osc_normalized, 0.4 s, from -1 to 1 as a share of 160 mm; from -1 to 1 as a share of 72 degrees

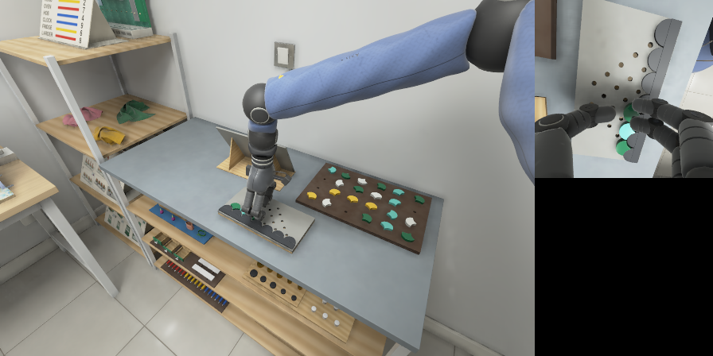R 705 103 47, -3 3 -100, -95 31 4, 21, tips 0 -23 159, 15 21 160, -15 20 160. Camera 143 9 629, 78 10 -62, 13 -99 0

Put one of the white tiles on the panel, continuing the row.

[0.209, -0.479, 0.072, -0.003, -0.001, 0.427, 0.71, 0.000, 0.000, 0.000, 0.000, 0.000, 0.000, 0.000, 0.000, 0.000]
